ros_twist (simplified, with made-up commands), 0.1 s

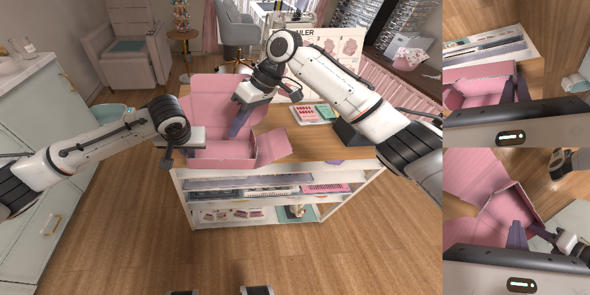R 545 -61 809, 0 37 -93, -65 70 28, 0. L 532 80 728, 38 -2 -92, 6 100 0, 9. Base. Head -3 48. Camera 148 -4 1182, 67 -4 -74, -5 -100 0

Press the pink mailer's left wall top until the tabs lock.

right_twist: {linear: {x: 0.021, y: 0.106, z: -0.003}, angular: {x: 0.25, y: 0.34, z: -1.06}}
right_gripper: {position: 0.000}
left_twist: {linear: {x: 0.000, y: 0.000, z: 0.000}, angular: {x: 0.00, y: 0.00, z: 0.00}}
left_gripper: {position: 0.005}
cmd_vel: {linear: {x: 0.000, y: 0.000}, angular: {z: 0.00}}
head: {pan: 0.00, tilt: 0.00}
